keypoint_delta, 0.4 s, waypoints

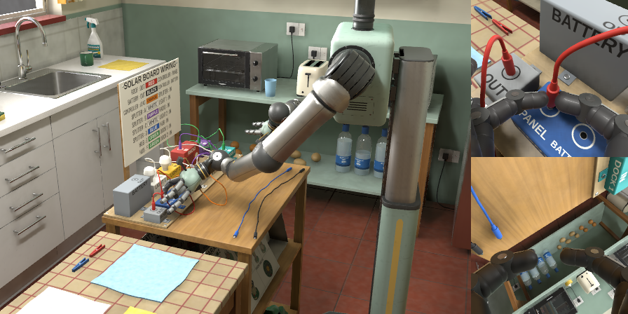R 141 812 2146, -9 77 63, -75 -47 46, 20, tips 0 -20 129, 23 101 131, 0 17 131, -23 102 129. L -249 879 1810, -84 47 -26, -30 -1 95, 5, tips 0 14 130, 23 -77 145, 0 -9 131, -23 -78 145. Base. Camera 947, 0 37 93, 100 -1 0

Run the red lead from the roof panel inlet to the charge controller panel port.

R500500500503502498496498502t500500500i500503498m500500500r500499500 L500501500502500495499500505t500487492i500499500m500519487r500500500 B500500500
